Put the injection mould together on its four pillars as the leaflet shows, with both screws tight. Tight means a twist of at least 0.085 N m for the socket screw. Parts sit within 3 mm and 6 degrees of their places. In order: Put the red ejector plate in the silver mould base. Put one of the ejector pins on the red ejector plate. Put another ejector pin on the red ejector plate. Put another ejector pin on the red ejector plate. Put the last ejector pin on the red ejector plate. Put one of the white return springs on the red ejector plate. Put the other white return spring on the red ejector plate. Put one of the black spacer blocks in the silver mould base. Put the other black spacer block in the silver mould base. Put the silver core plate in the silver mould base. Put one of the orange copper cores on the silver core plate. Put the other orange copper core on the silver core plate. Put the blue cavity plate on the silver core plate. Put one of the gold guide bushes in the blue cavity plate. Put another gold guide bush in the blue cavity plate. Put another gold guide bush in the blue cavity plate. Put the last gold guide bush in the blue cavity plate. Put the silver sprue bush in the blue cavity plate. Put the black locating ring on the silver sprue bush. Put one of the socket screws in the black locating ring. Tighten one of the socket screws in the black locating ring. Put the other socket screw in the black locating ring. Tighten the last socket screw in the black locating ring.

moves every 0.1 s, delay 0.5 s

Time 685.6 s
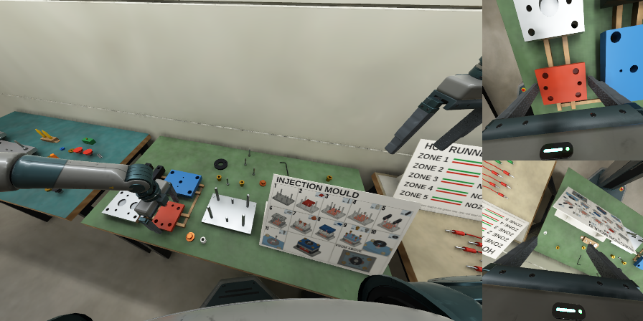C548 R612569325500600499400500490128e654503251 L422662321500600500524500597123e353553292

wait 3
L500492499
L503483499e501489502
L513469500e504481507
L526460501e511478515
L539454502e520476525
L547454502e528476532
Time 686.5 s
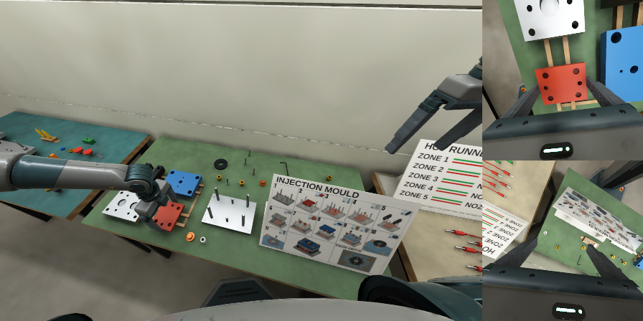C548 R612569325500600499400500490128e654503251 L421662320499600500524500597116e353553292

L551455502e534476535
L553458502e539477536
L556463502e543478537
L559469503e549483538
L562479503e556489539
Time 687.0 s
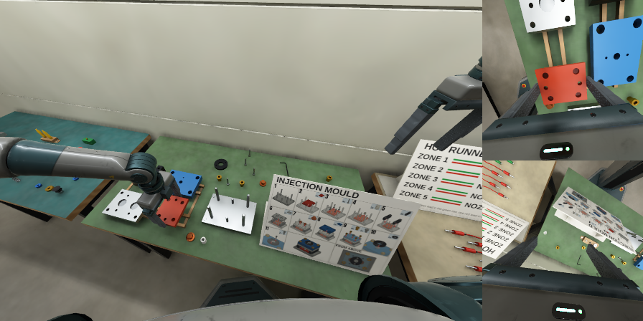C548 R612570325500600499400500490128e655503251 L433647321499600500524500597116e359545299

L564487503e558494537
L566493503501500499500e563498535
L564496503e560502530
L554505502e553508524
L541516501e542515518
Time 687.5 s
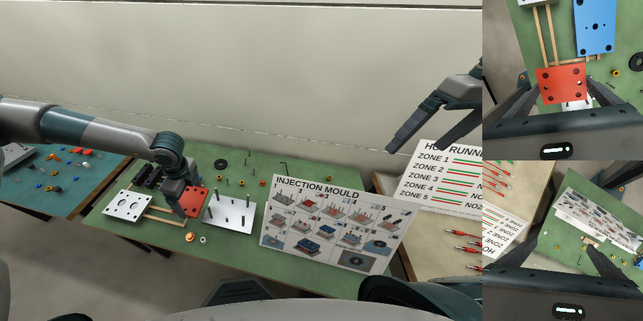C548 R612569325500600499400500490128e654503251 L458632323499600500524501597116e379536316

L523528500e525524511
L510534500e514527507
Re499500502 L501532499e506525503
L499525499e503519502
L498515498e502512500
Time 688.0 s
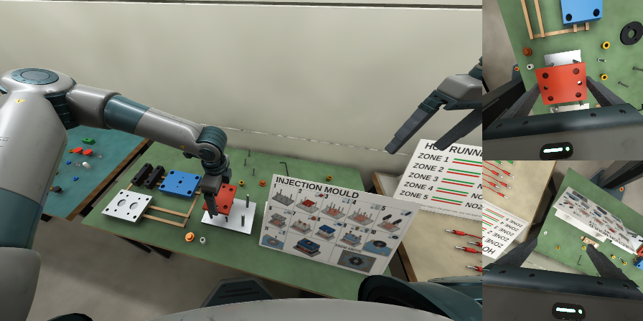C548 R612570325500600499400500490128e654503251 L481632324499600500524500597116e399536327

Le500505500
L499500499
hold
hold
hold
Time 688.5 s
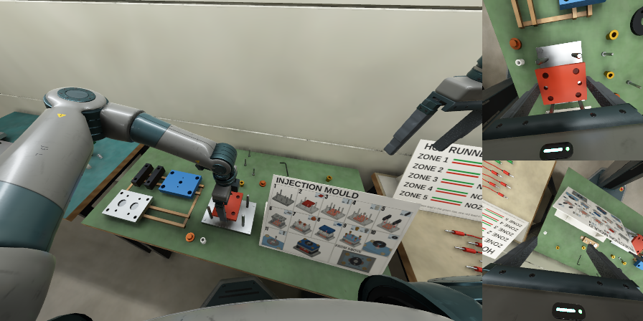C548 R612570325500600499400500490128e654503251 L486646324500600500524500597116e407548330

hold
hold
hold
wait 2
L500503498
L501509498
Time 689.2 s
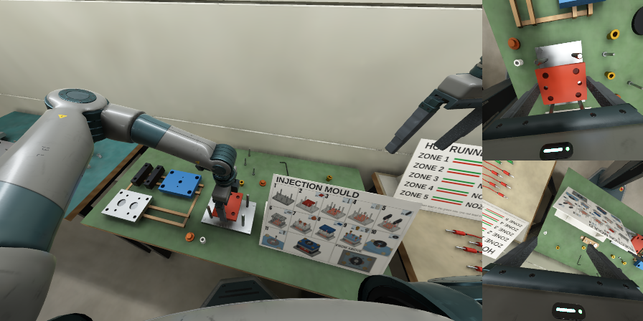C548 R612569325500600499400500490128e654502251 L486646325500600500524500597116e407547330

L502513498
L501513499
L501511499
L500510499
L500511499e502508500
L499514499e502510500
L499516499e503511500
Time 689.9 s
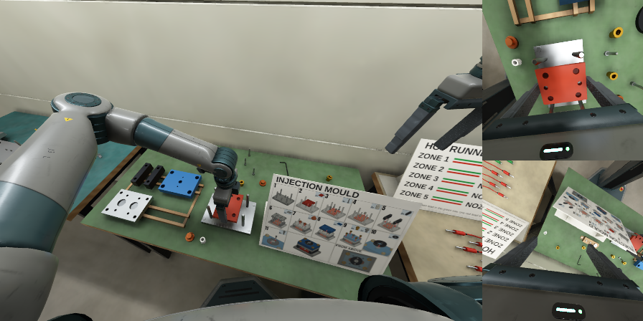C548 R612569325500600499400500490128e654502251 L486649324500600500524500597116e408550330

L499518498e504514500
L499513499e503510500
L499509499e502506500
hold
L499500499
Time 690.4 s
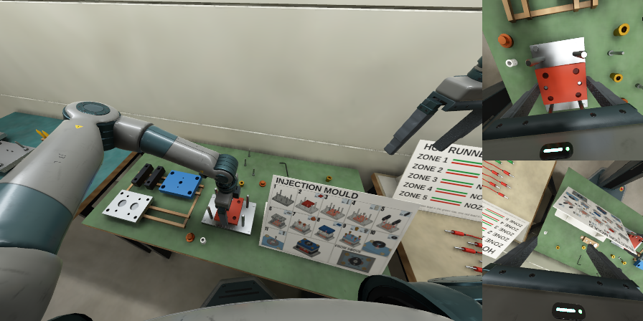C548 R612570325500600499400500490128e654503251 L487657324500600500524500597116e409556330

hold
hold
L499500499500500500510
L499500499500500499508
hold
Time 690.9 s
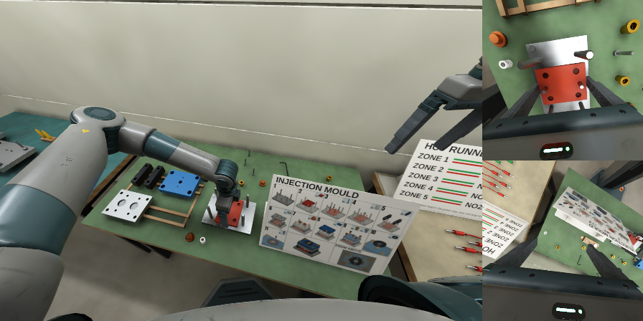C548 R612570325500600499400500490128e654503251 L487661325500600500524500597116e410558330

hold
L499495499
L499487499
L500473499
L500456499
L499446506
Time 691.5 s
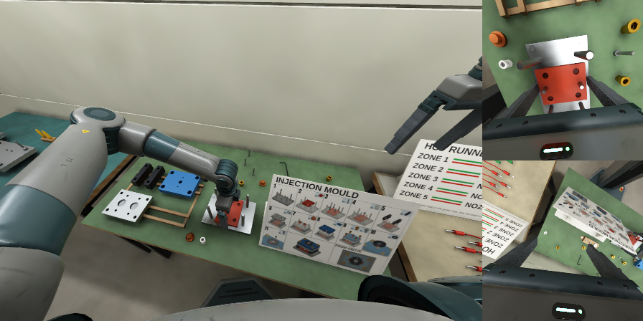C548 R612570325500600499400500490128e654503251 L486662325500600500524500597124e409559330

L496446519
L494456536e494466497
L492468551
L492478560500500500460
L491485564500500500460
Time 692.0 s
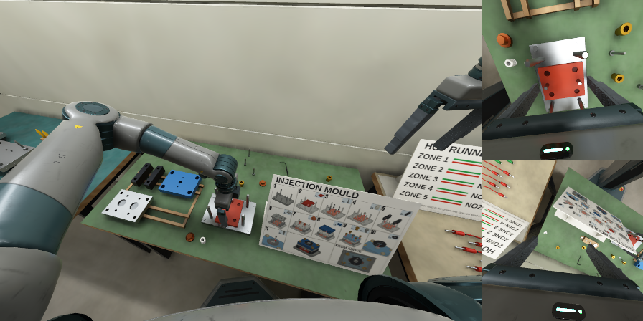C548 R612570325500600499400500490128e654503251 L487654325501600500524500597124e408553330

L491494561500500500460
L492505554500500500460
L494518539501500500460
L496529523501500501476
L498533509
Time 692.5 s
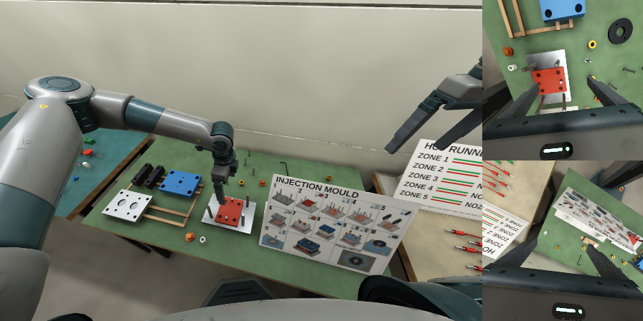C548 R612569325500600499400500490128e654503251 L484635344500600500524500597103e405540329

L499531502
L500522499
hold
L499503498501500499500
hold
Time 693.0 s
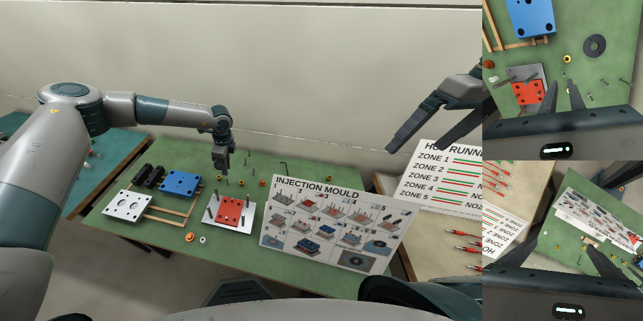C548 R612569325500600499400500490128e654503251 L482641362500600499524501597025e408547330

hold
hold
hold
hold
hold
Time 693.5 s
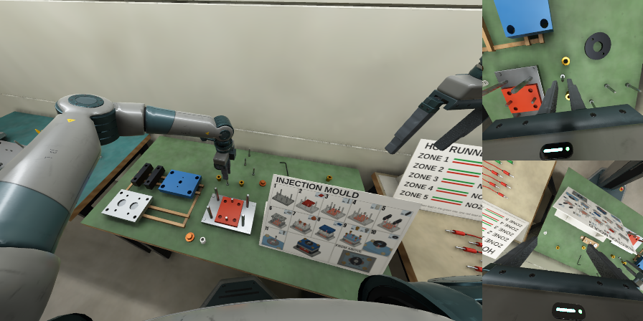C548 R612569325500600499400500490128e654503251 L482648363500600499524501597025e408551330

hold
L499504499e504500501
L499510499
L499516499
L499520499
L499521499
L499521499
L499518499
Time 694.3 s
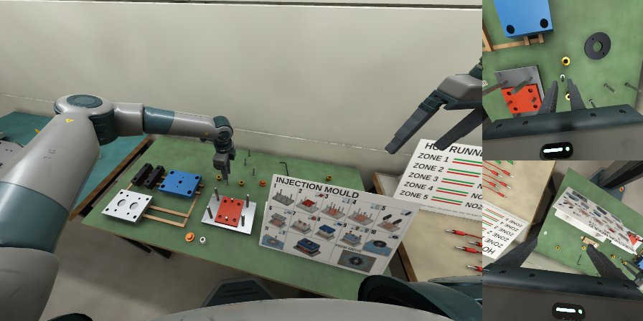C548 R612570325500600499400500490128e654503251 L482649363500600500524500597025e409551331

L499514499
hold
L499503499
hold
L499500499500500500475
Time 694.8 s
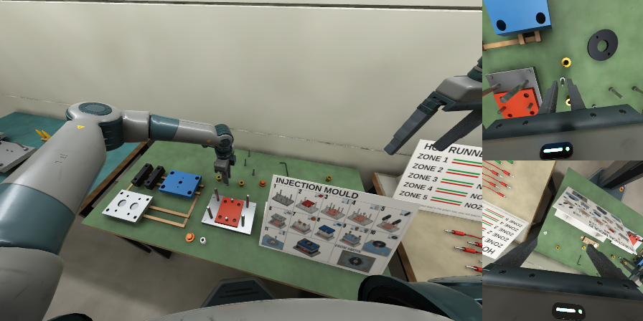C548 R612570325500600499400500490128e654503251 L482659363500600500524500597025e410557331

hold
hold
hold
hold
hold
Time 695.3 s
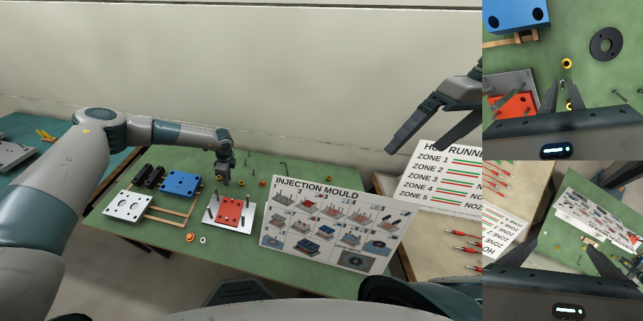C548 R612570325500600499400500490128e654503251 L482662363500600500524500597022e411559331

L500491498
L500481496
L499466488
L498456476
L498449465
L498448457
L498451451e486464494
